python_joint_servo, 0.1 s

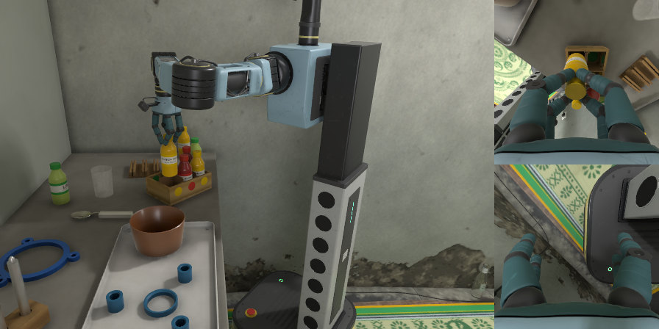R joints -19 12 -30 35 -162 27 105, -9 -257 431, -25 0 -97, 0 100 0, 112, tips 19 -66 131, 19 66 131, -19 66 131, -19 -66 131. L joints 77 99 -74 136 -86 91 32, 318 352 1008, 0 0 -100, 100 -10 0, 0, tips 19 7 131, 19 -10 131, -19 -7 131, -19 5 131. Torso joints 723. Base. Camera -468 1078 1359, 52 -77 -38, -82 -57 3
right.servo_j([-0.324, 0.207, -0.529, 0.616, -2.827, 0.463, 1.835])
right.gripper.move(0.112)
right.move_thumb(0.019, -0.066, 0.131)
right.move_index(0.019, 0.066, 0.131)
right.move_middle(-0.019, 0.066, 0.131)
right.move_ring(-0.019, -0.066, 0.131)
left.servo_j([1.344, 1.723, -1.287, 2.366, -1.507, 1.592, 0.550])
left.gripper.move(0.000)
left.move_thumb(0.019, 0.007, 0.131)
left.move_index(0.019, -0.010, 0.131)
left.move_middle(-0.019, -0.007, 0.131)
left.move_ring(-0.019, 0.005, 0.131)
torso.move(0.723)
base.move(0.000, 0.000, 0.000)

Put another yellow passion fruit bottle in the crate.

right.servo_j([-0.324, 0.207, -0.529, 0.615, -2.826, 0.462, 1.834])
left.servo_j([1.338, 1.710, -1.291, 2.367, -1.513, 1.581, 0.562])
left.move_thumb(0.018, 0.000, 0.127)
left.move_index(0.019, 0.003, 0.125)
left.move_middle(-0.019, 0.004, 0.126)
left.move_ring(-0.019, -0.007, 0.125)
